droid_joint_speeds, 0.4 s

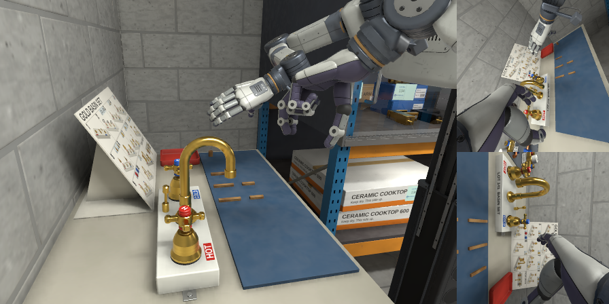R joints 56 51 -87 130 2 -85 35, 496 -208 212, 42 -56 -71, 82 57 3, 96, tips 15 -30 113, 21 123 113, 4 124 114, -13 124 110, -29 118 91. L joints 32 53 -34 132 59 -72 -3, 448 156 278, 20 4 -98, -52 85 -7, 61, tips 15 -9 124, 23 -84 126, 6 -85 125, -10 -40 66, -21 -39 59. Torso joints 899. Base. Camera 680 586 416, -20 -92 -35, -98 21 2

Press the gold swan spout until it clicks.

[0.00, 0.00, 0.00, 0.00, 0.00, -0.01, 0.00, 0.00, 0.000, 0.000, 0.000, 0.000, 0.000, 0.000, 0.000, 0.000, 0.000, 0.000, 0.000, 0.000, 0.000, 0.000, 0.000, -0.05, 0.07, 0.04, 0.05, 0.02, 0.01, 0.05, 0.37, 0.000, 0.000, 0.000, 0.000, 0.000, 0.000, 0.000, 0.000, 0.000, 0.000, 0.000, 0.000, 0.000, 0.000, 0.000, 0.000, 0.000, 0.000, 0.000]
